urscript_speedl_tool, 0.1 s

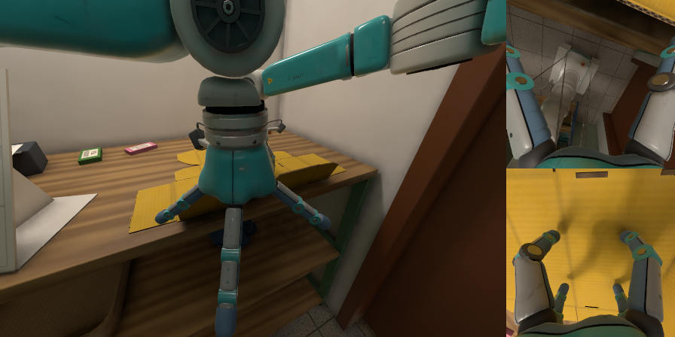R -4 227 448, -4 100 8, -35 6 -94, 112, tips 0 -62 123, 60 0 125, 0 63 123, -62 0 123. L -15 179 160, 1 100 0, 5 0 100, 126, tips 0 104 100, 104 0 100, 0 -104 100, -104 0 100. Base. Head -16 28. Camera 1101, 0 47 88, 100 0 0

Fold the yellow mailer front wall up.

speedl(in_tool([0.170, 0.064, -0.013, -0.21, 0.21, 0.01]), a=5) # right
rq_move(30) # right
set_thumb([0.000, 0.000, 0.000]) # right
set_index([0.006, 0.000, -0.010]) # right
set_middle([0.000, 0.000, 0.000]) # right
set_ring([0.000, 0.000, 0.000]) # right
speedl(in_tool([0.101, 0.023, -0.060, -0.01, 0.00, -1.06]), a=5) # left
rq_move(0) # left
set_thumb([0.000, 0.000, 0.000]) # left
set_index([0.000, 0.000, 0.000]) # left
set_middle([0.000, 0.000, 0.000]) # left
set_ring([0.000, 0.000, 0.000]) # left
set_base([0.000, 0.000, 0.00])
set_head([0.00, 0.00])
